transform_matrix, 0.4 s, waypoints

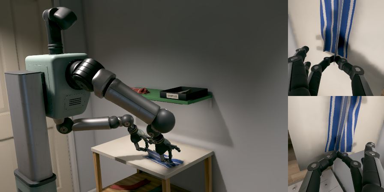R 561 -187 49, 49 5 -87, 87 11 49, 0, tips 0 -5 144, 23 84 143, 0 6 148, -23 77 145. L 587 36 51, 48 -6 -87, -87 9 -49, 0, tips 0 5 144, 23 -77 145, 0 -6 149, -23 -77 145. Base. Camera -576 -1282 701, 66 73 -18, 74 -67 -6
right matrix: -0.119 0.866 0.486 0.561 0.993 0.108 0.051 -0.187 -0.008 0.489 -0.872 0.049; gripper: 0.000; thumb: 0.000 -0.005 0.144; index: 0.023 0.084 0.143; middle: 0.000 0.006 0.148; ring: -0.023 0.077 0.145
left matrix: -0.103 -0.869 0.484 0.587 -0.995 0.086 -0.057 0.036 0.008 -0.487 -0.873 0.051; gripper: 0.000; thumb: 0.000 0.005 0.144; index: 0.023 -0.077 0.145; middle: 0.000 -0.006 0.149; ring: -0.023 -0.077 0.145
base: 0.000 0.000 0.000

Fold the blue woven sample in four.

right matrix: -0.119 0.872 0.475 0.560 0.993 0.111 0.046 -0.187 -0.012 0.477 -0.879 0.041; thumb: 0.000 0.014 0.133; index: 0.023 0.089 0.140; middle: 0.000 -0.029 0.125; ring: -0.023 0.078 0.145
left matrix: -0.103 -0.875 0.473 0.587 -0.995 0.090 -0.049 0.037 0.000 -0.476 -0.880 0.043; thumb: 0.000 -0.016 0.132; index: 0.023 -0.078 0.145; middle: 0.000 0.029 0.125
